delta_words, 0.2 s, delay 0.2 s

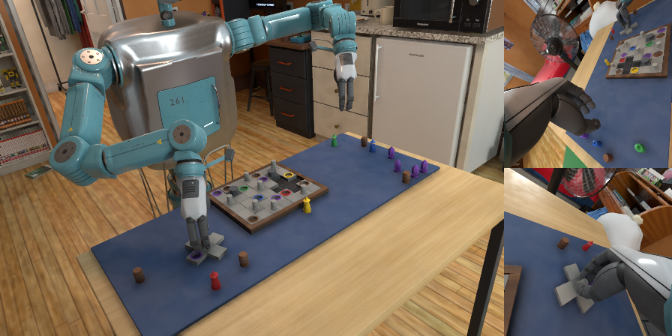R -160 523 665, 0 100 1, -2 1 -100, 15, tips 15 32 124, 24 62 125, 6 63 125. L 219 393 1056, 0 100 0, 1 0 100, 22, tips 15 -29 124, 24 -65 125, 6 -65 125. Base. Camera 1341, -5 48 88, 99 11 0

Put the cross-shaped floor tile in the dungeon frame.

R right 0 close 11t500503500i500491500m500494500 Lt500500500i501500500
